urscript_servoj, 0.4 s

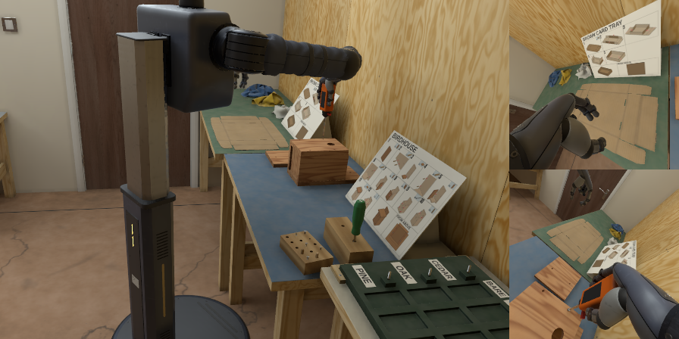R joints 82 16 -86 54 104 -55 -36, 668 -17 306, 0 1 -100, 39 92 1, 36, tips 9 22 123, 21 71 125, 5 74 125, -12 77 122, -28 68 109. L joints 76 66 -84 89 60 -59 47, 597 433 288, -6 0 -100, -96 -27 6, 40, tips 15 -19 124, 24 -74 125, 7 -75 126, -10 -40 66, -22 -39 59. Torso joints 859. Base. Camera -699 -1107 723, 63 68 -39, 75 -66 6
servoj([1.4328, 0.2773, -1.4994, 0.9431, 1.8189, -0.9679, -0.6341]) # right
rq_move(161) # right
set_thumb([0.009, 0.022, 0.123]) # right
set_index([0.021, 0.071, 0.125]) # right
set_middle([0.005, 0.074, 0.125]) # right
set_ring([-0.012, 0.077, 0.122]) # right
set_little([-0.028, 0.068, 0.109]) # right
servoj([1.3319, 1.1590, -1.4670, 1.5539, 1.0500, -1.0258, 0.8127]) # left
rq_move(150) # left
set_thumb([0.015, -0.019, 0.124]) # left
set_index([0.024, -0.074, 0.125]) # left
set_middle([0.007, -0.075, 0.126]) # left
set_ring([-0.010, -0.040, 0.066]) # left
set_little([-0.022, -0.039, 0.059]) # left
set_torso([0.859])
set_base([0.000, 0.000, 0.0000])

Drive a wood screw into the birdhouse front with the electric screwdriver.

servoj([1.4017, 0.2646, -1.4979, 0.8975, 1.8233, -0.9620, -0.6670]) # right
rq_move(200) # right
set_thumb([0.019, 0.058, 0.111]) # right
set_index([0.020, 0.050, 0.119]) # right
set_middle([0.004, 0.061, 0.122]) # right
set_ring([-0.012, 0.072, 0.121]) # right
servoj([1.3324, 1.1450, -1.4675, 1.5334, 1.0547, -1.0257, 0.8041]) # left
set_ring([-0.010, -0.041, 0.066]) # left
set_torso([0.858])
set_base([0.000, 0.000, 0.0004])
